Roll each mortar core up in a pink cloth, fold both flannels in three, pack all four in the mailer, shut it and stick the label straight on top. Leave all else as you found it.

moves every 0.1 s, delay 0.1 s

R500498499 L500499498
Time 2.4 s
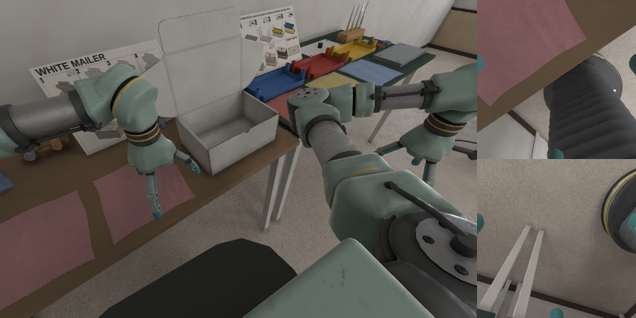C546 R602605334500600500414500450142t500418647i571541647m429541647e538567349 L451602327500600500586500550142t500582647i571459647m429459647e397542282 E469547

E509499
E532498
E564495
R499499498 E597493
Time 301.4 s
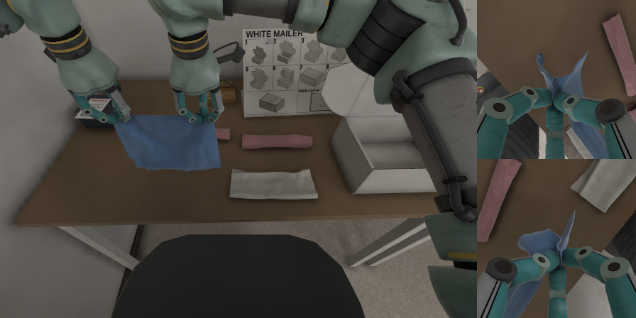C550 R482573343500599514501514401005t500494645i510508647m489507647e551522322 L434573343500599514499486599004t500505645i510492647m490492647e381531293 E500550

R501499499
hold
hold
hold
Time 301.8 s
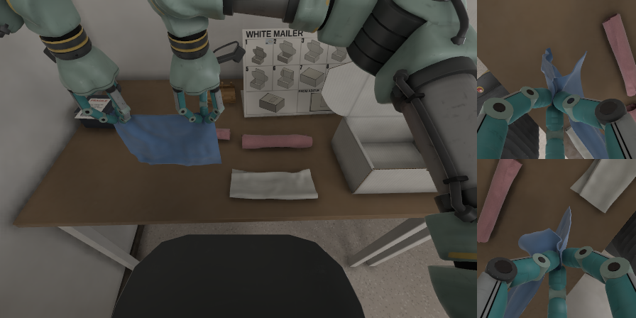C550 R482573343500599514501514401005t500494645i510508647m489507647e551522322 L434573343500599514499486599004t500505645i510492647m490492647e381531293 E500550

hold
hold
hold
hold
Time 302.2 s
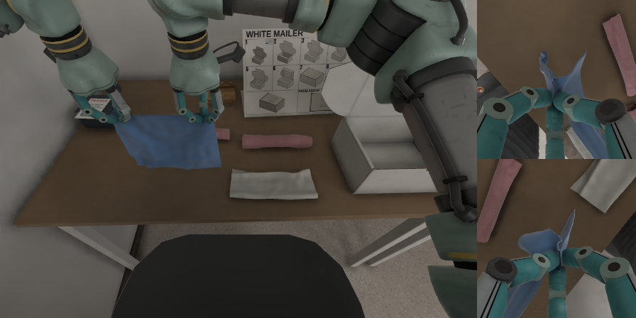C550 R482573343500599514501514401005t500494645i510508647m489507647e551522322 L434573343500599514499486599004t500505645i510492647m490492647e381531292 E500550

hold
hold
R501501502e498510503 L501501502501500501500
R501504506e498511503 L501503506501500503500
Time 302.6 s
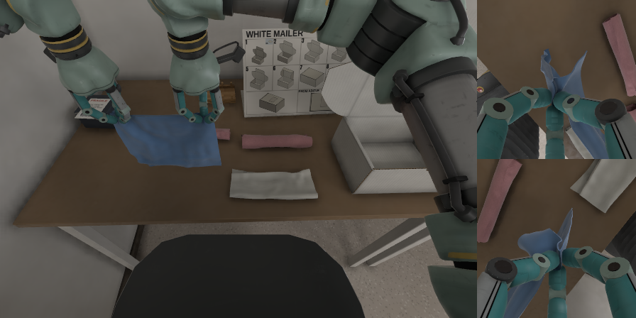C550 R482573343500599514501514401005t500494645i510508647m489507647e551522322 L434573343500599514499486599004t500505645i510492647m490492647e381531292 E500550

R501507511e496514504 L501507511501500505500
R502510514 L502509515500500507500
R502512516 L502511516500500508500
R502512516 L502512516500500507500
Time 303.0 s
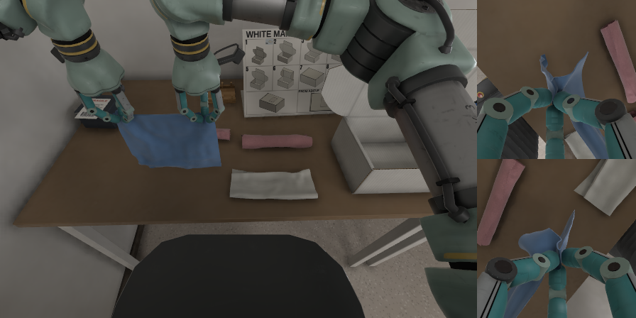C550 R482576347500599514501514401005t500494645i510508647m489507647e550526323 L434576346495599514500486599004t500505645i510492647m490492647e383531295 E500550

R501513515 L502513515500500506500
R501513513 L501514514500500505500
R501513510 L501513511
R501511508500500500500 L501511508
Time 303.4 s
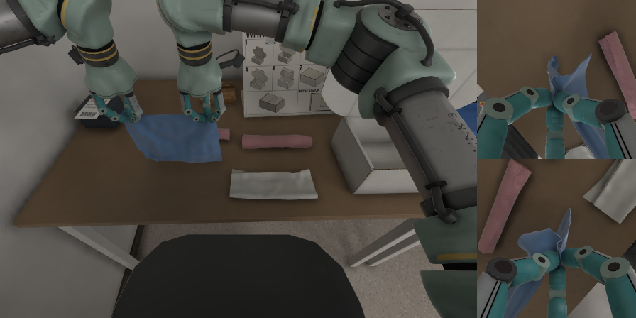C550 R481581352500599514501514401005t500494645i510508647m489507647e549531324 L434581352487598513501487599004t500505645i510492647m490492647e388531300 E500550

R501510506499500500500 L501510505499500500500
R501510505498500500500 L501509504498500500500
R501510504 L501510504498500500500
R501510501498500500500 L501510502498500500500
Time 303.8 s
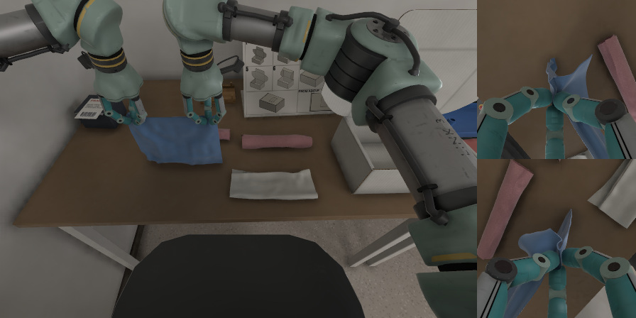C550 R481585355500599512501512401005t500494645i510508647m489507647e548535324 L434585355486598512501488599004t500505645i510492647m490492647e389533301 E500550

R501509497499500500500 L501509497
R501508492 L501507492
R501506488 L501506488
R502505486 L501505486
